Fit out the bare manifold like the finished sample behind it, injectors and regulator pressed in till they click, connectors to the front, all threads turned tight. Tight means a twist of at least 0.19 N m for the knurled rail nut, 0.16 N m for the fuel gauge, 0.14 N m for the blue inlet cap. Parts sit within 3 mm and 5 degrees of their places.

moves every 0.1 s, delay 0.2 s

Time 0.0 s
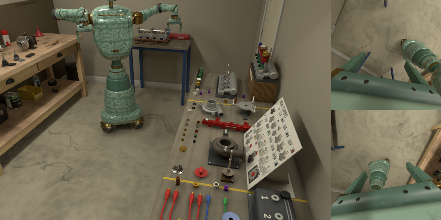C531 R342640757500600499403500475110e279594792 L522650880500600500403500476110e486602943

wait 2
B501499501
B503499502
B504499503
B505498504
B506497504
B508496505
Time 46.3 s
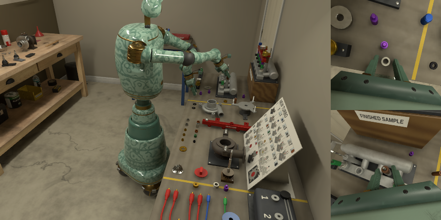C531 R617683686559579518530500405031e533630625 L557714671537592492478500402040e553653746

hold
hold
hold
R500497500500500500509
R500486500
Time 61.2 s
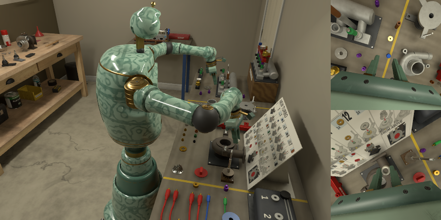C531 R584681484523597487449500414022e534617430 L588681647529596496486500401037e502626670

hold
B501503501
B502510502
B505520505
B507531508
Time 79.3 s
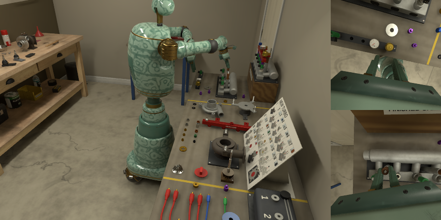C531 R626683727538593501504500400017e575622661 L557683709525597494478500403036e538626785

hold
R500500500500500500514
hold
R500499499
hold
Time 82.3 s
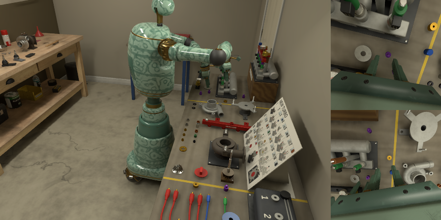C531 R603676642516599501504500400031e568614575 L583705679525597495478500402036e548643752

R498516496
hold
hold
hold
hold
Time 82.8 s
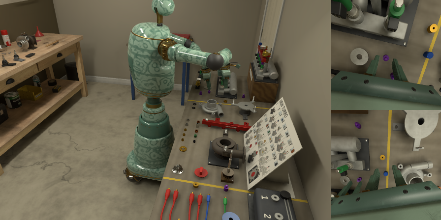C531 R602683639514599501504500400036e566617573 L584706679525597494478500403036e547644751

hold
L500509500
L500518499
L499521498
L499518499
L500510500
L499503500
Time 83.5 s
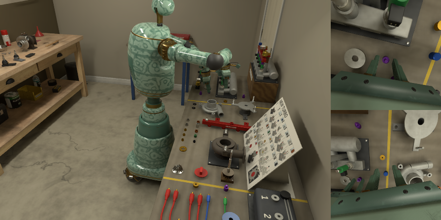C531 R602683639514599501504500400036e567617573 L584714678525597494478500402036e546649749

hold
hold
L500500500500500500463
hold
hold
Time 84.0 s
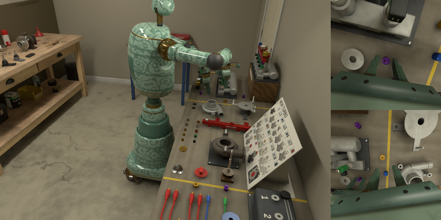C531 R602683639514599501504500400036e567617573 L584715678525597494478500403028e545649749

hold
L500497500
L500485500
L501473502
L507468512
L514468524
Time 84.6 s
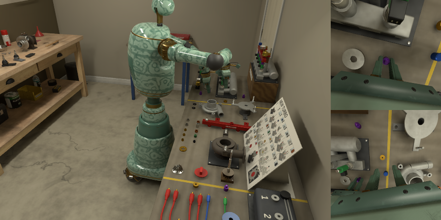C531 R602683639514599501504500400036e567617573 L584711678525597494478500403018e547646751

L520473533
L523477538
L524479539
L524479539
L524479539
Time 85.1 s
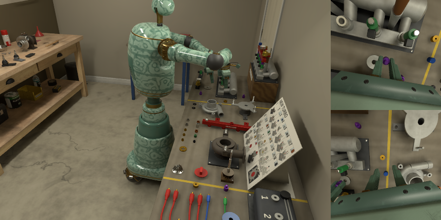C531 R602683639514599501504500400036e567617573 L593696694525597494478500403018e547637764

L523480539
L523479539
L523479539
L524479539
L524480539
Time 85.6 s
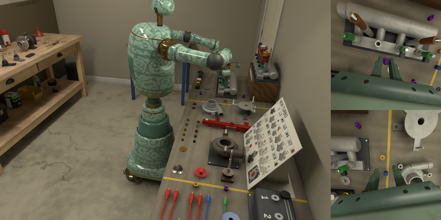C531 R602683639514599501504500400036e567617573 L607684715525597494477500403018e544631774

L524484539
L522490538
L515505525
L507517511
L501515503
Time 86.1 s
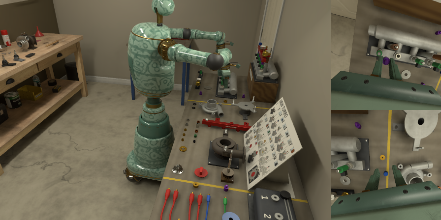C531 R602683639514599501504500400036e567617573 L619677736525597494478499403018e543628776

hold
L499500500
hold
L500500499
L499504500
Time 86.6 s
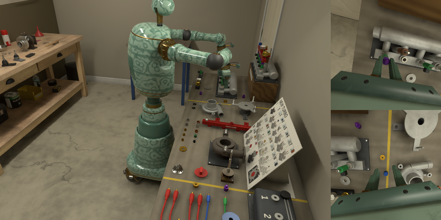C531 R602683639514599501504500400036e567617573 L620682737525597494478500403018e543631776

L498509500
L499511500
L500510500
L499510500
L499509500
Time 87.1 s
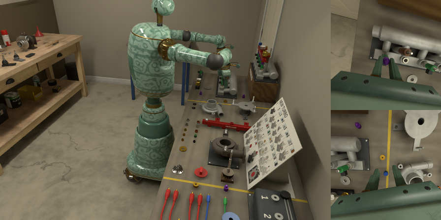C531 R602683639514599501504500400036e567617573 L620686737525597494478500403018e542633776

L500505500
hold
L499500500
hold
L499500500500499500514
hold
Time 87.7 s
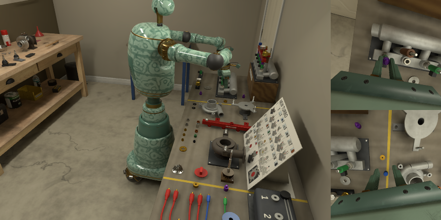C531 R602683639514599501504500400036e567617573 L620689737525597494478500403018e542635776

hold
hold
R499500501 L499498501
R493500507499501500500 L495492502
R485501514499503500500 L489487505
R476508523500505500500 L476493512
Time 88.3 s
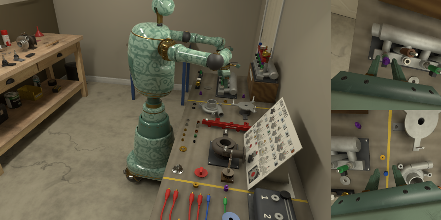C531 R601683640514599500503500400036e567617574 L619688738525597494478500402032e542634777

R470516530500506500500 L464502518
R467520533500507500500 L458508521
R467520533500507500500 L457509521
R467520532500507500500 L456509520
R467521532501507500500 L456508520
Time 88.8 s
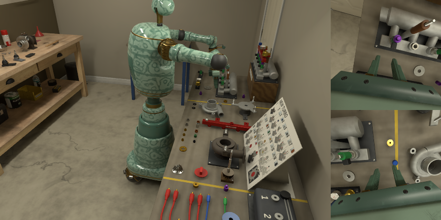C531 R586692656514599498491499400036e575622586 L601688747526596494479500402032e529635794

R467521532501507500500 L457509520
R468520531500507500500 L459509519500500501505
R475519524500505500500e505523531 L468510515
R483517516501503501500 L479511510
R492510507 L489507504
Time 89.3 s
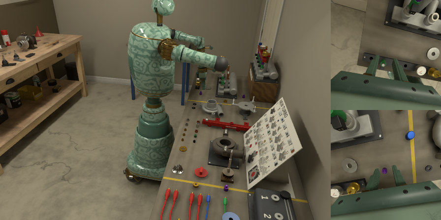C531 R569703672514599496479499402036e582633606 L580693757526596495479500402037e510636807

R497503502500500500500 L496502501
hold
R500499499
hold
hold
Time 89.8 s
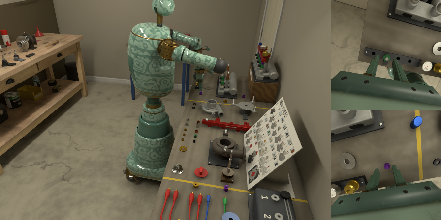C531 R567706674513599496478499402036e582636609 L578695758525597495479500402037e508636808

hold
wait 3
R500500499
hold
R500500500
hold
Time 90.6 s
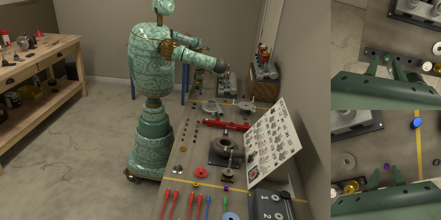C531 R567706674513599496478499402036e581636608 L578695758525597495479500402037e508636808

hold
R500509499
R500518499
R499520499
R499517499
R500511499
hold
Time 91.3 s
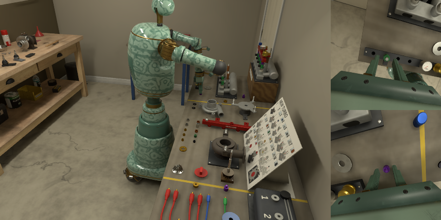C531 R568713673513599496478499402036e580641608 L578695758525597495479500402037e508636808

hold
R499499500501500500464
hold
hold
hold
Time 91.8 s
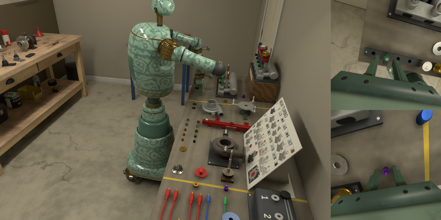C531 R568715673513599497478500402018e580641608 L578695758525597495479500402037e508636808

R501498500
R504489502
R508480505
R519475511
R530474517
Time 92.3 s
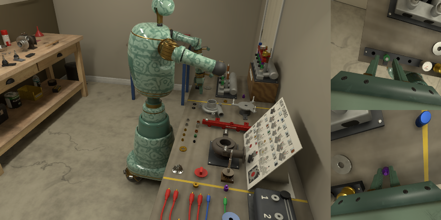C531 R569710674513599497478500402018e581638608 L578695758525597495479500402037e508636808

R534474519 L500500500
R535473520
R535473520e504485515
R535474520e504485517
R535474519e503485518
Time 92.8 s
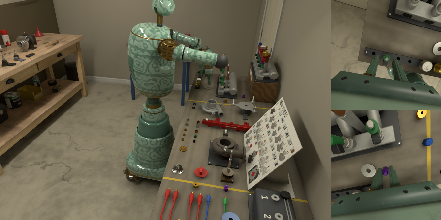C531 R587696684513599497478500402018e584628615 L578695758525597495479500402037e508636808

R535474519
R534474519500500499500
R532475519
R526483515
R518493510
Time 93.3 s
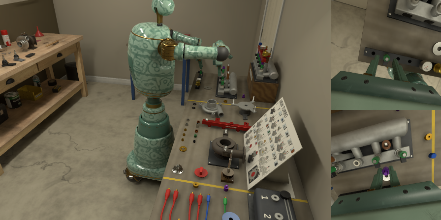C531 R606682695513599497478500402018e585620626 L578695758525597495479500402037e508636808

R509498505
R503499501
hold
hold
R499506500
R499512500
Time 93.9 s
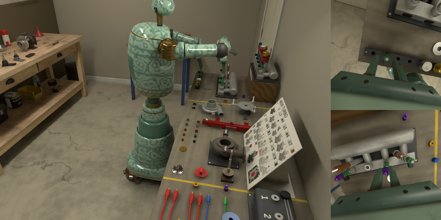C531 R611680698514599497478500402018e585618630 L578695758525597495479500402037e508636808

R499513500
R499512499
R499511499
R500510500
R500506500
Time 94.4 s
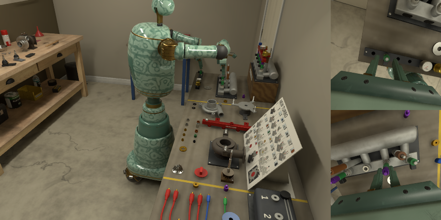C531 R611686698513599497478500402018e585622630 L578695758525597495479500402037e508636808

hold
hold
R499499500500500500514 L499506498500501500500
L499514496
L499518497
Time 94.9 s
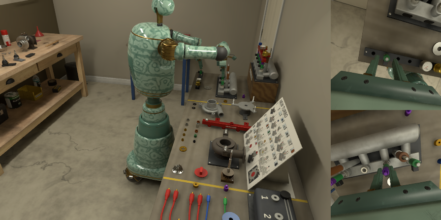C531 R611688698514599497478500402023e585623630 L578695758525597495478500402037e508637808

L499518499
L499517499
L499516499
L499509500
R500500499
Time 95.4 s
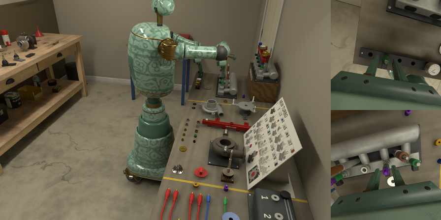C531 R611688698514599497478500402032e585623630 L577705757525597494478500403037e508642806

hold
L500499499500500500463
hold
hold
hold
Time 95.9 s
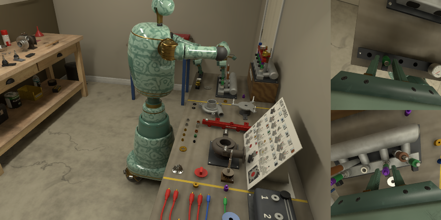C531 R611688698514599497478500402032e585623630 L577707757525597494478500403020e508642806

R499497500500500500503 L500497500
R499487500 L500487500
R497478497 L502477497
R486480484501500502500e502492480 L513477485
R475487471501500505500e501497465 L526483472
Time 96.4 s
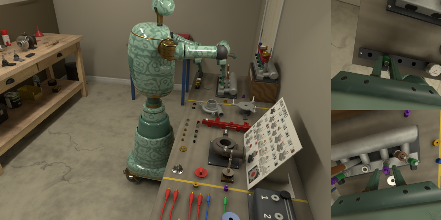C531 R611684697514599497478500402035e585620629 L578702757525597494478500402019e509640807

R471493463501500506500e499499459 L533487466
R469495463501500506500 L533487465
R468496464501501506500 L531488466
R469498466501500506500 L531488467
R478507475500500505500 L532488466
